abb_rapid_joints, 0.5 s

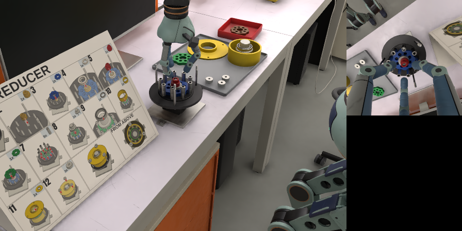R joints -21 29 100 -5 43 -6, 455 179 144, 0 0 -100, 87 50 0, 40, tips 0 -28 147, 24 14 147, -25 14 146. Torso joints 253. Base. Camera -3 918 657, 42 -67 -61, -85 -53 0
MoveAbsJ [-20.8,28.5,100.4,-4.9,42.7,-5.6], vmax, fine, tool0;
g_MoveTo 40.3;
Set_thumb [0.0,-28.0,146.6];
Set_index [24.3,13.8,146.6];
Set_middle [-24.7,14.1,146.2];
Set_torso [253.3];
Set_base [0.0,0.0,0.0];

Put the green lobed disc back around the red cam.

MoveAbsJ [-20.4,26.2,99.6,-4.5,45.8,-8.0], vmax, fine, tool0;
g_MoveTo 46.8;
Set_thumb [0.0,-34.0,146.6];
Set_index [29.3,16.8,146.6];
Set_middle [-29.7,17.1,146.2];
